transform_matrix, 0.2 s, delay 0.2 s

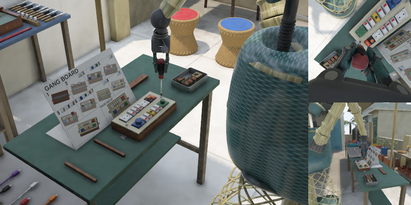R 583 -182 1022, -1 0 -100, 92 40 -1, 30. Base. Camera -110 1146 1905, 39 -71 -59, -88 -47 -2
matrix: -0.403 0.915 -0.008 0.583 0.915 0.403 -0.001 -0.182 0.002 -0.007 -1.000 1.022; gripper: 0.030
base: 0.000 0.000 0.000

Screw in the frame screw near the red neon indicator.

matrix: -0.951 0.308 -0.004 0.582 0.308 0.951 -0.004 -0.184 0.003 -0.005 -1.000 1.022; gripper: 0.000
